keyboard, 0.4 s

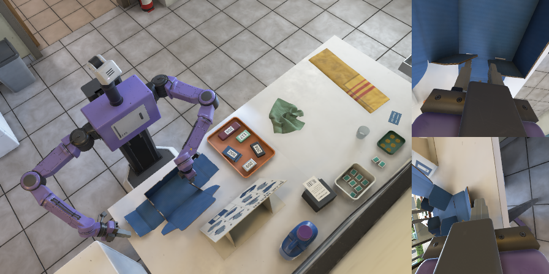R -517 1596 357, 75 66 -2, -58 64 -50, 0. L -213 1562 638, 0 100 1, -65 -1 76, 37. Base. Camera 1637, -7 87 49, 100 8 0

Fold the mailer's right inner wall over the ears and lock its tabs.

L> a7 r20 w9
